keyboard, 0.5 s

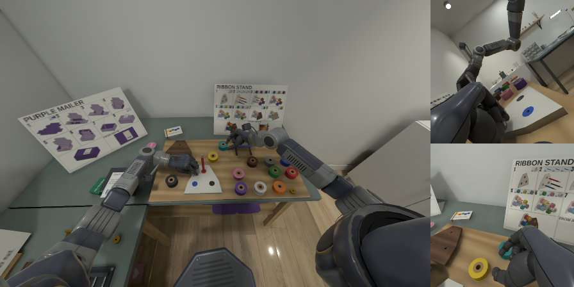R 64 517 468, -63 77 -4, -6 1 100, 12, tips 15 28 124, 16 67 126, 6 43 74, -10 40 66, -21 40 59. L -92 602 361, 64 76 -7, -76 65 8, 0, tips 21 -44 80, 18 -47 124, 6 -44 75, -10 -40 66, -23 -38 59. Base. Camera 640, 0 73 68, 100 0 0

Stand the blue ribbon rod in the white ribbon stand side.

R> d95 f41 w69 i1 e1 l12
